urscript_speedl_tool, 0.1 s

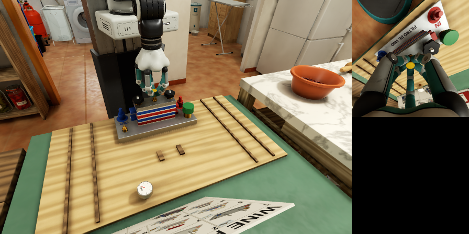R -67 323 540, 0 100 0, 39 0 -92, 14, tips 0 -15 146, 15 -5 147, 9 12 146, -9 12 146, -14 -5 146. Base. Camera 481, 2 63 78, 100 -3 0

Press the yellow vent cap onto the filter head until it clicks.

speedl(in_tool([-0.003, -0.001, 0.019, 0.00, 0.00, 0.00]), a=5)
rq_move(254)
set_thumb([0.000, 0.000, 0.000])
set_index([0.000, 0.000, 0.000])
set_middle([0.000, 0.000, 0.000])
set_ring([0.000, 0.000, 0.000])
set_little([0.000, 0.000, 0.000])
set_base([0.000, 0.000, 0.00])
